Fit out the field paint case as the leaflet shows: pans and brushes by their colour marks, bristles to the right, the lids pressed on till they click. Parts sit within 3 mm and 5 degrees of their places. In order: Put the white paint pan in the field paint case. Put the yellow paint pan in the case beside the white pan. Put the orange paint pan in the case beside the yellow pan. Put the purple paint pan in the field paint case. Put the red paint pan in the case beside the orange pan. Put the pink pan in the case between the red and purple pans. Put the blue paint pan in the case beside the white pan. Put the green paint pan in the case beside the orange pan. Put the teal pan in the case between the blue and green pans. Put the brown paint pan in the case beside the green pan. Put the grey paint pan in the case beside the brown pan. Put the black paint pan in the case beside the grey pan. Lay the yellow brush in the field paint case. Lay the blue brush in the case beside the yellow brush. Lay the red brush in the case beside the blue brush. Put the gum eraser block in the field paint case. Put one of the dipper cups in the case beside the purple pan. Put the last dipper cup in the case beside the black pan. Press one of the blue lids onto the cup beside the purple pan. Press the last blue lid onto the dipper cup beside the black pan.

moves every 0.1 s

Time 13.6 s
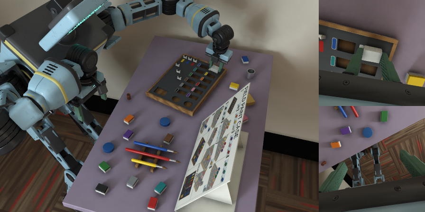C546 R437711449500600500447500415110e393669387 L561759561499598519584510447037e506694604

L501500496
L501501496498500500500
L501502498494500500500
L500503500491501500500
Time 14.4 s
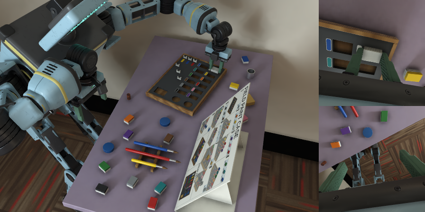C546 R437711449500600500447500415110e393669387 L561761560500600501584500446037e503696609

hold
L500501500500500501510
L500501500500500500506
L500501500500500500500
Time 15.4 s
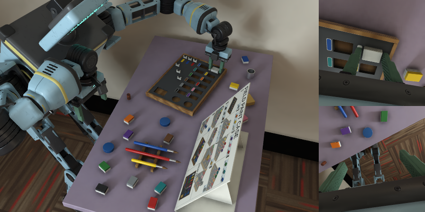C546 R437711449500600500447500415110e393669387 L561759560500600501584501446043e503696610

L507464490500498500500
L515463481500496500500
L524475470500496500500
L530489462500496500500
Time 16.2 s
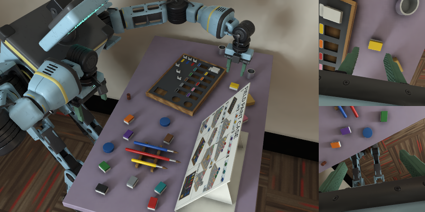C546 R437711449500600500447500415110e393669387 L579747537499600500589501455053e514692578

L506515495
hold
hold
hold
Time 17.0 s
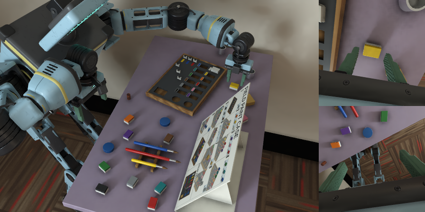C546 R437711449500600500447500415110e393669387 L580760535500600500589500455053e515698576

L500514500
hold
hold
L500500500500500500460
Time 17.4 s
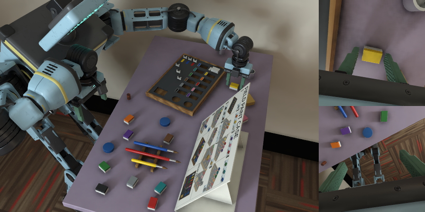C546 R437711449500600500447500415110e393669387 L580765535500600500589500455053e515699576

L500500500500500500460
L500500500500500500460
L500500500500500500462
hold
hold
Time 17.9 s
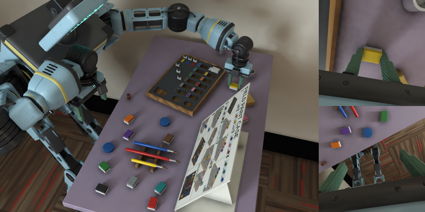C546 R437711449500600500447500415110e393669387 L581765535500600500589500455037e515699576

L500488500
L499476500
L497465502500501500500
L492461505500502500500
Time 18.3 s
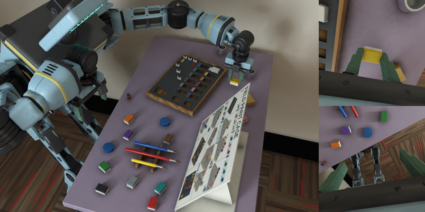C546 R437711449500600500447500415110e393669387 L580755536500600500589500455037e515695577

L481466512500503500500
L470477519500503501500
L464490524500503501500
L461500525500503501500
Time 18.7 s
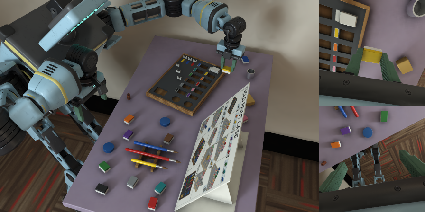C546 R437711449500600500447500415110e393669387 L569745543501600500587499451037e510690594

L464512523500503501500
L470521519500503501500
L482525512500503501500e491506517
L493523505
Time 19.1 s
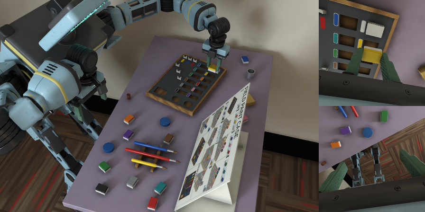C546 R437711449500600500447500415110e393669387 L556752551500600500585500447037e503693608

L498514500
hold
L500500500
hold
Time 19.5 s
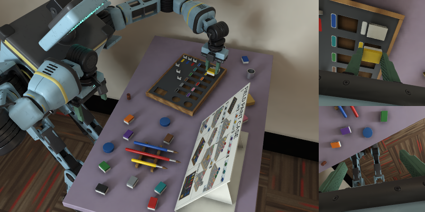C546 R437711449500600500447500415110e393669387 L556756551500600500585500447037e503694608

L500500500501500500500
L500501501506500500500
L500502501510500500500
L501502500512501500500
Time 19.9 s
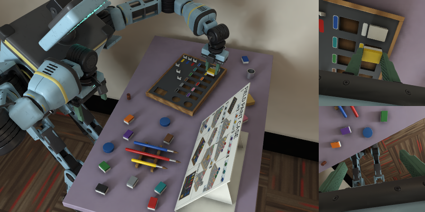C546 R437711449500600500447500415110e393669387 L556756552500600510584505447037e505693606

L500502501512501500500
L500504501
L500505500502500500500
L500505500
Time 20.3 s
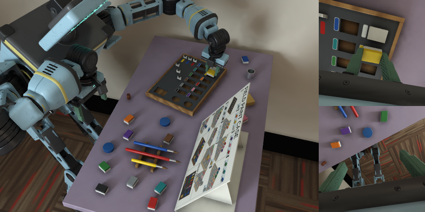C546 R437711449500600500447500415110e393669387 L556758552500598518584510447037e507693601

L500504500
L500503500
L500502498
L501501496
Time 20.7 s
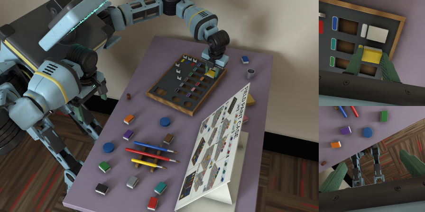C546 R437711449500600500447500415110e393669387 L556759551500598518584510447037e507693601

L501501497496500500500
L500502499492500499500
L501503500491500499500
L501504501491500500500
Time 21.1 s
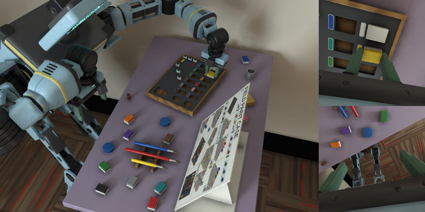C546 R437711449500600500447500415110e393669387 L556760551500600508584504446037e506694604

L500505501491500500500
L500503501494500499500
hold
hold
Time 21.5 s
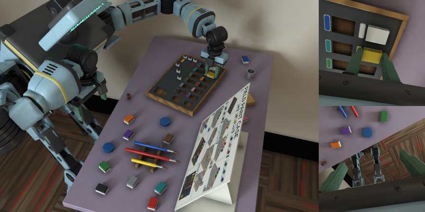C546 R437711449500600500447500415110e393669387 L556761551501600501584500446037e504696608

L500501500500500500510
L500501500500500500506
hold
hold
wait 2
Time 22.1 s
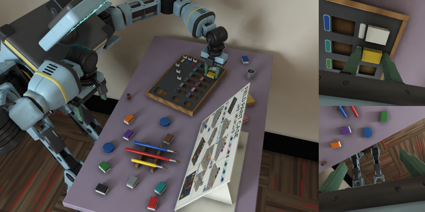C546 R437711449500600500447500415110e393669387 L556762551501600501584500446043e504696608

L500486500
L499471498500501500510
L490465492500508501500
L480468486500515501500e497488502
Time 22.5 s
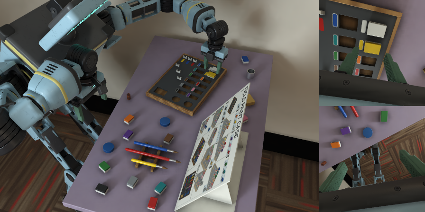C546 R437711449500600500447500415110e393669387 L554752550501600501581500442053e503693609

L471477479500518500500
L465486475500519500500
L462494473500519501500
L462497472500519501500
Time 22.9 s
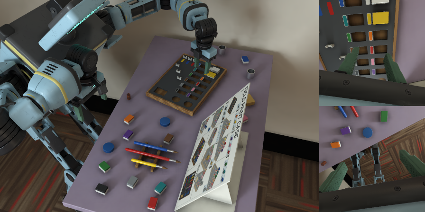C546 R437711449500600500447500415110e393669387 L540744539501600501562500421053e503690608

L461499472500519500500e504495492
L461500472499518500500e505492488
L462500472499518501500
L462500471500519501500
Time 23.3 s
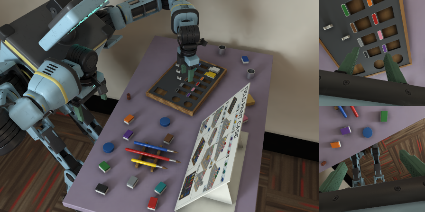C546 R437711449500600500447500415110e393669387 L525744529501600500541500409053e506688603

L462500472500519501500
L461500472500519501500
L462500472500519500500
L462500472500518500500e509492470
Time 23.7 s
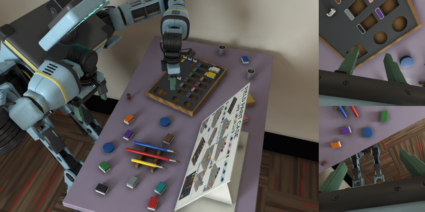C546 R437711449500600500447500415110e393669387 L508744516501600500512500401053e510686592

L462499472499518501500e507490468
L462499472499519501500e506492464
L462500472500519500500e505493459
L462500472500518500500e503494456
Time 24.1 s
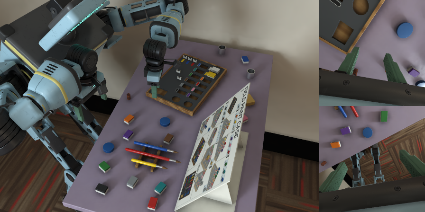C546 R437711449500600500447500415110e393669387 L491744504500600500484500401053e513682576

L461500472500519501500e501496455
L462501472500519501500e499497455
L462505472500518500500e497498454
L464509474499518500500e494500456
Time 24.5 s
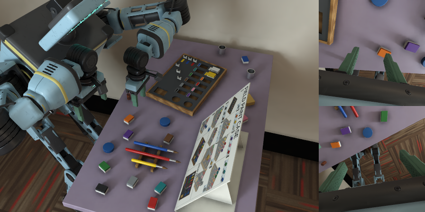C546 R437711449500600500447500415110e393669387 L471745490500600500453500412053e512680555

L474515481499515501500e495507467
L484519489500510501500
L493513495
L498505498500501500500
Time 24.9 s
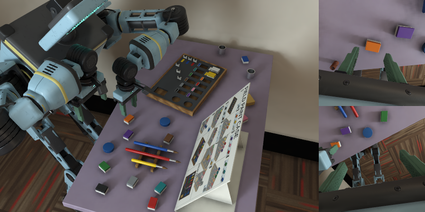C546 R437711449500600500447500415110e393669387 L463751484499600500440500420053e511683544

hold
hold
L499514501500501500500
L498528501
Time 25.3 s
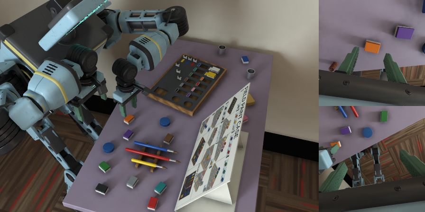C546 R437711449500600500447500415110e393669387 L463754484500600500439500421053e511685543

L498531500500501500500
L499525500
L500515500
hold
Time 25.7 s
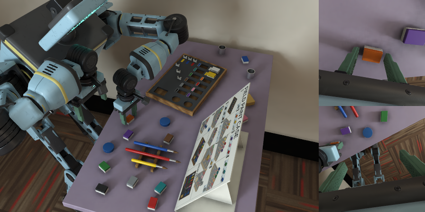C546 R437711449500600500447500415110e393669387 L462765484500600500438500421053e512692541

hold
L500499500499500499460
L500500500500500500460
L500500500500500500460
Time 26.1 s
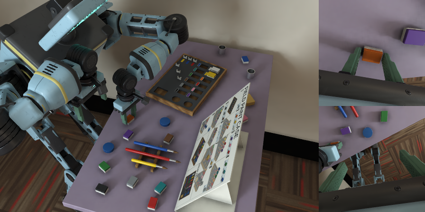C546 R437711449500600500447500415110e393669387 L462765484500600500438500421038e512692542

L500500500500500500462
hold
hold
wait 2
L500486500e499489501
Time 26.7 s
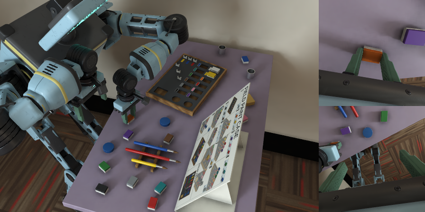C546 R437711449500600500447500415110e393669387 L462765484500600500438500421037e512692542

L501471501500499500500e498479505
L506462504500492500500
L513462509500485500500
L523471516500481500500
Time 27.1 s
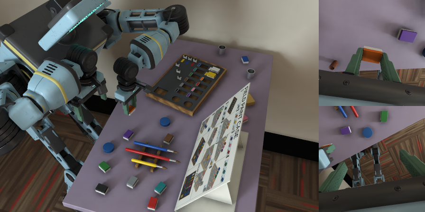C546 R437711449500600500447500415110e393669387 L464752485500600500445500416037e512683547

L532482521500481500500
L536490525500481500500
L537495525500481500500e502500544
L538498525501481500500e500501542
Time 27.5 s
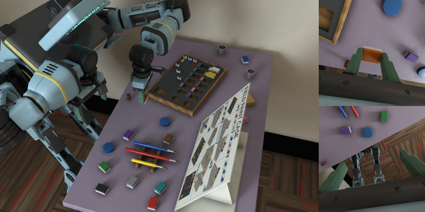C546 R437711449500600500447500415110e393669387 L480744496500600499475499403037e513681567

L538500525501481500500e498503539
L538500525500481500500
L537500525500481500500
L538500525501481499500
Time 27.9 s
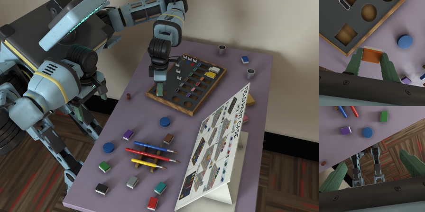C546 R437711449500600500447500415110e393669387 L495744506500600499500499400037e512684584

L538500525501482499500
L538500525500482500500e492504528
L538501526500481500500e492504524
L538500525500481499500e492503522
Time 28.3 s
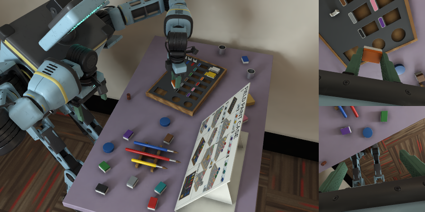C546 R437711449500600500447500415110e393669387 L514744518500600500532500405037e509686596

L537500525500481500500
L537500525500481500500
L538500525500481499500
L538502525501481499500
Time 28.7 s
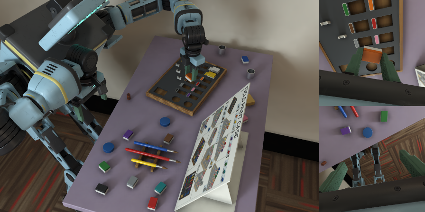C546 R437711449500600500447500415110e393669387 L531744530500600500558500419037e506688603

L538504525501481500500
L536510524500481500500
L533515522500482499500e499505503
L522522515500486499500e500504501
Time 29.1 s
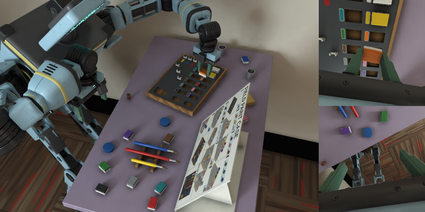C546 R437711449500600500447500415110e393669387 L546749540500600500579500439037e505691606

L511524507500490499500
L504517502500495500500
L501506500500498500500
hold
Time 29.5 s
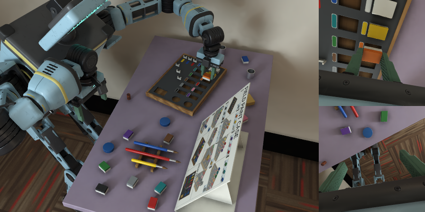C546 R437711449500600500447500415110e393669387 L550756542500600500585500447037e505693605

hold
hold
hold
L500500500503500500500
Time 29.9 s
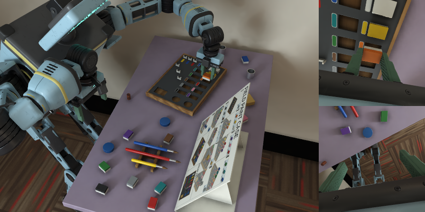C546 R437711449500600500447500415110e393669387 L550755542500600500585500447037e505693605

L500501501508500500500
L500502501511501500500
L501503500512501500500
L501504500510500501500
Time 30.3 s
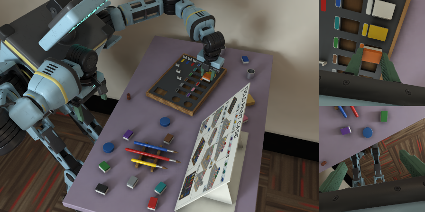C546 R437711449500600500447500415110e393669387 L550757542500599516584509447037e508691599

L500505500
L500505501
L500505501
L500504500
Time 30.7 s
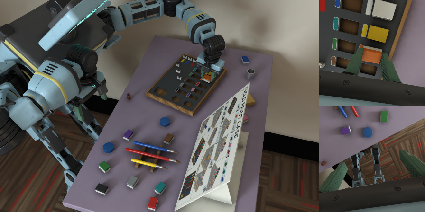C546 R437711449500600500447500415110e393669387 L550759542499598518584510447037e509692597

L500502498
L501501496
L501501496498500500500
L500501499494500499500
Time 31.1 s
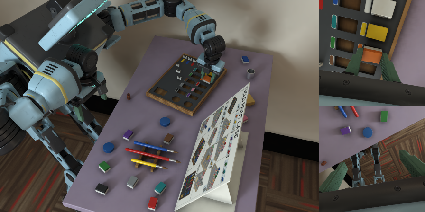C546 R437711449500600500447500415110e393669387 L550759542499598518584510447037e509692597

L500503499491500499500
L500504500490500500500
L500507501491500500500
L500506500493501500500
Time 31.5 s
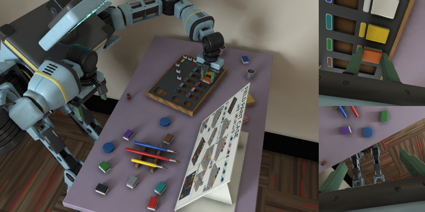C546 R437711449500600500447500415110e393669387 L550761542500600503584502446037e506694603

L500502500496500499500
hold
L500499499500500500500
hold
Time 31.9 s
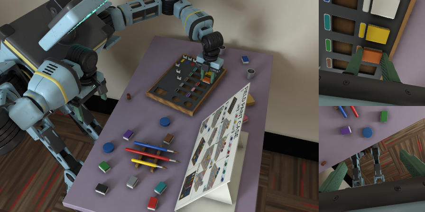C546 R437711449500600500447500415110e393669387 L550761542501600501584500446037e506695605

L500500499500500500510
L500500500499500500506
L500500500
hold
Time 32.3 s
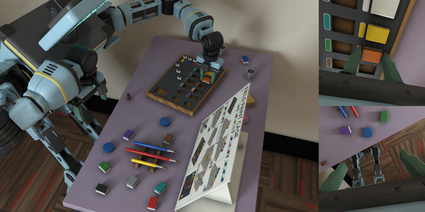C546 R437711449500600500447500415110e393669387 L550761542500600500584500446043e506695605

hold
hold
R501492492500506500500 L500487500
R503484484500512500500 L498474499500501500510
R503480479500515500500 L491467491500507500500e499487498
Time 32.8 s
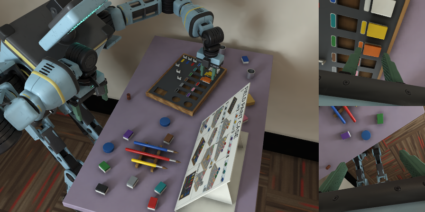C546 R438708446500600500440500420110e391668386 L550756542500600500584500446044e505693605

R504479478500516500500 L482467483500513500500e501486495
R504478477500516500500 L473475475500517500500e502489493
R504478477500516500500 L467486470501518501500e504493490
R504478477500516500500 L464494468501517501500e506495486
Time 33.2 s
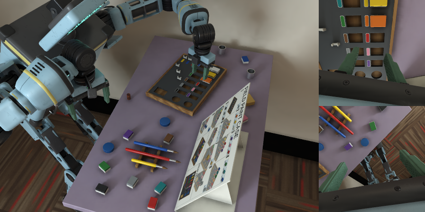C546 R439698436500600500422500437110e386666386 L539745532501600501569500428053e506689602

R505478477500516500500 L464498467500517500500e507494482
R504480480500513500500 L464500467500518500500e507493481
R503483483500509500500 L464500467500518501500
R502490490499505500500 L464500467500517501500
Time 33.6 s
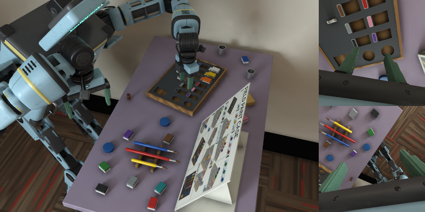C546 R441689427500600501411501455110e383663386 L521744515501600501544501410053e510686593

L463500467499518501500
L463500467499518501500
L464500467500517500500e506493466
L464501467500517500500e504491462
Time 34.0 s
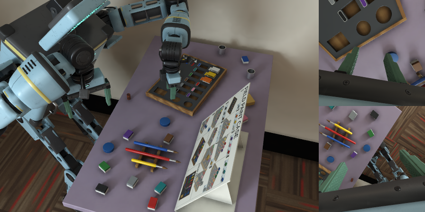C546 R441688426500600500411500455110e383663386 L504744500501600501518501402053e513684579

L464500467500518500500
L464500467500518501500
L464500467500518501500
L464500467500517500500e496496456
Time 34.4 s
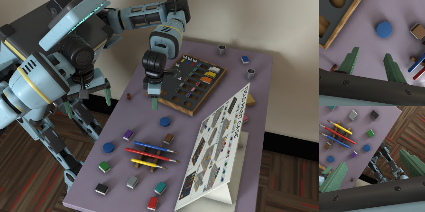C546 R441689426500600500411500455110e383663386 L488745486500600501491501400053e513682561

L464500466499517500500e493495456
L464500467499517501500
L464502467500518501500
L465505467500518500500
